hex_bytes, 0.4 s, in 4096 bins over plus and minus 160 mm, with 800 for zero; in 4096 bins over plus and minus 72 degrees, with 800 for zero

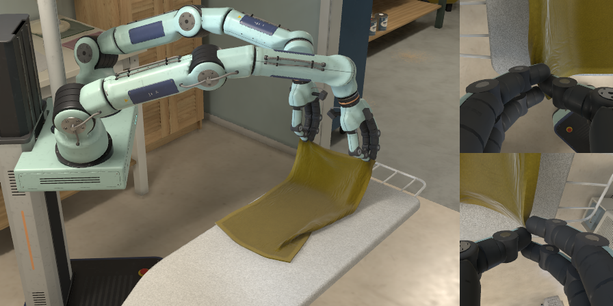R 406 925 1628, 40 92 -1, 58 -24 78, 0, tips 0 -17 173, 15 -3 176, -15 -8 173. L 242 934 1763, 15 99 -7, -63 4 -78, 0, tips 0 15 174, 15 6 174, -15 -1 177. Camera 1950, 0 49 87, 100 0 0

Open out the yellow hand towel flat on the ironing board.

90E937B8A7887A47E9FFF8008008008008008008008008007A2639B058048077E4FFF8008238198007E780B8007F380D
